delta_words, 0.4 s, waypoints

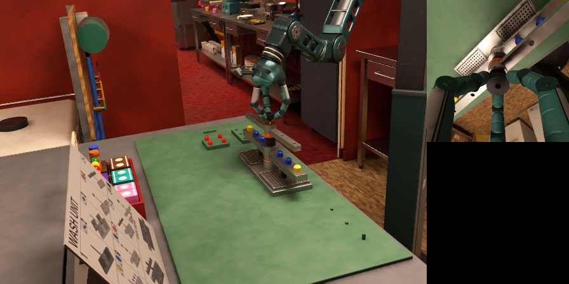R 128 411 1229, -1 100 0, 83 1 56, 26, tips 0 -21 152, 19 11 152, -19 11 152. Base. Camera 1487, -3 37 93, 100 9 0

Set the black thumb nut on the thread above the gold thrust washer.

R right 1 down 6 away 1 close 15t500521489i479482486m520482487 B500500500
